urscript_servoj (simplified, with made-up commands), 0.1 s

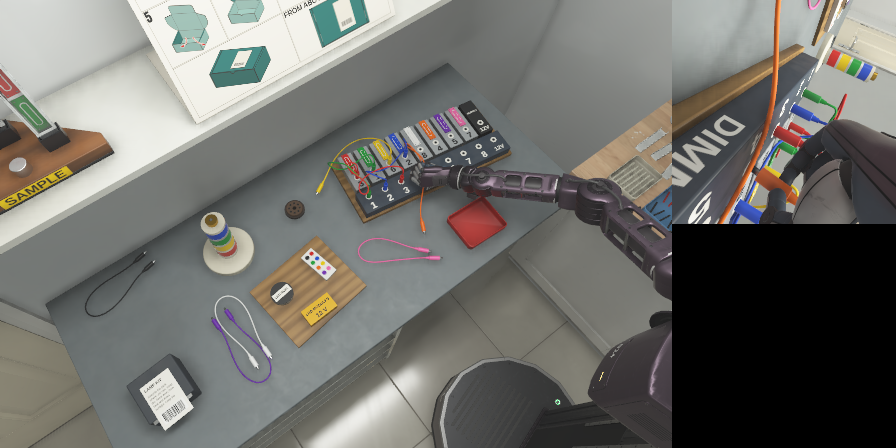R joints 59 37 -79 56 -28 -5 25, 720 -255 77, 84 -40 -37, 41 91 -5, 0, tips 17 29 90, 15 47 92, 5 37 53, -8 36 47, -18 35 43. Torso joints 790. Base. Camera 416 439 1261, 28 -32 -91, -77 -64 -2
servoj([1.0323, 0.6491, -1.3794, 0.9739, -0.4877, -0.0847, 0.4287])
rq_move(255)
set_thumb([0.017, 0.029, 0.090])
set_index([0.015, 0.047, 0.092])
set_middle([0.005, 0.037, 0.053])
set_ring([-0.008, 0.036, 0.047])
set_little([-0.018, 0.035, 0.043])
set_torso([0.790])
set_base([0.000, 0.000, 0.0000])

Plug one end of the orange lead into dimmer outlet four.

servoj([1.0187, 0.6374, -1.3544, 0.9530, -0.5030, -0.0716, 0.4234])
set_thumb([0.019, 0.053, 0.073])
set_index([0.021, 0.024, 0.072])
set_ring([-0.009, 0.036, 0.048])
set_base([0.000, 0.000, -0.0001])
